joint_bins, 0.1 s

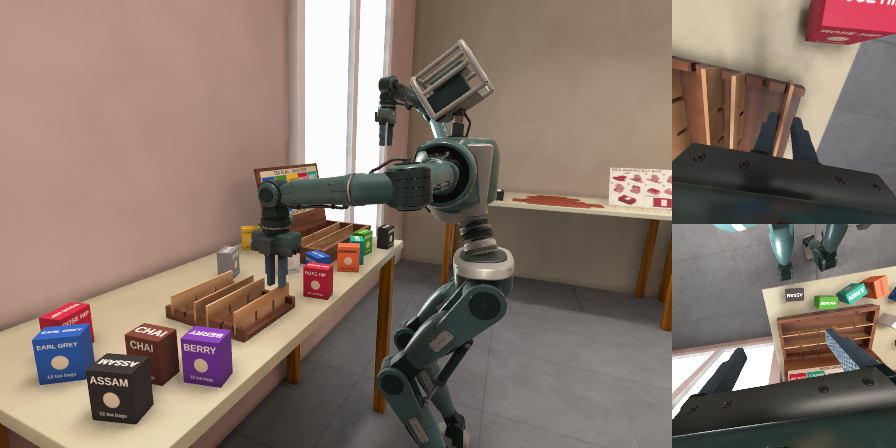R joints 155 46 -110 111 -39 102 -118, 298 -187 400, 0 0 -100, 0 100 0, 110. L joints 104 89 -111 96 -90 83 -89, 376 520 78, 0 0 -100, -99 11 0, 21. Torso joints 348. Base. Camera -45 1246 405, 34 -91 -22, -93 -36 2

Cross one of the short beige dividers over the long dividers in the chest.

128 128 128 128 128 128 128 255 125 127 126 127 128 123 128 48 128 128 128 128
